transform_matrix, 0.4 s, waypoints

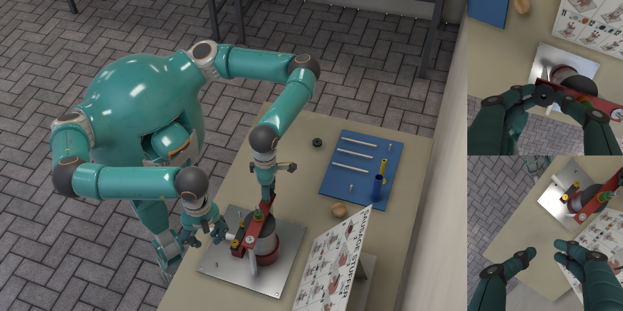R 546 -131 351, -1 0 -100, 27 96 0, 27, tips 0 -22 145, 12 22 147, -12 21 147. L 465 121 225, 0 0 -100, 72 -69 0, 26, tips 0 22 146, 12 -22 146, -12 -21 146. Base. Camera 1176 -391 1463, -55 32 -77, 60 79 -10
right matrix: -0.964 0.265 -0.015 0.546 0.265 0.964 0.000 -0.131 0.014 -0.004 -1.000 0.351; gripper: 0.027; thumb: 0.000 -0.022 0.145; index: 0.012 0.022 0.147; middle: -0.012 0.021 0.147
left matrix: 0.690 0.724 -0.001 0.465 0.724 -0.690 0.003 0.121 0.002 -0.003 -1.000 0.225; gripper: 0.026; thumb: 0.000 0.022 0.146; index: 0.012 -0.022 0.146; middle: -0.012 -0.021 0.146
base: 0.000 0.000 0.000

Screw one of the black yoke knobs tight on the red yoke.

right matrix: -0.964 0.265 -0.014 0.546 0.265 0.964 0.000 -0.132 0.014 -0.004 -1.000 0.351; thumb: 0.000 -0.023 0.145; index: 0.012 0.021 0.147; middle: -0.012 0.022 0.147
left matrix: 0.990 -0.142 0.003 0.461 -0.142 -0.990 0.000 0.121 0.003 -0.001 -1.000 0.225; gripper: 0.011; thumb: 0.000 0.009 0.141; index: 0.012 -0.012 0.143; middle: -0.012 -0.012 0.143
